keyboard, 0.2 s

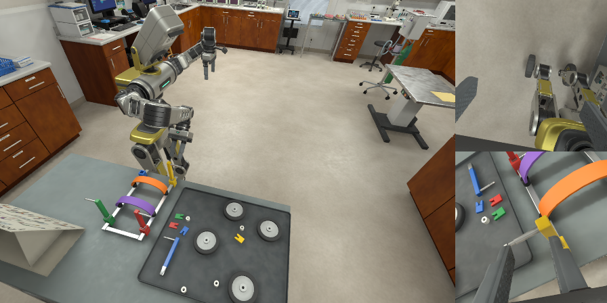R -213 693 722, -20 72 -67, -87 18 45, 38. L -82 496 1219, 0 100 0, -26 0 -97, 110. Base. Camera 883, 3 67 74, 100 -5 0

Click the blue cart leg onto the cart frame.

R> d19 r22 s15 k1 e12 l10
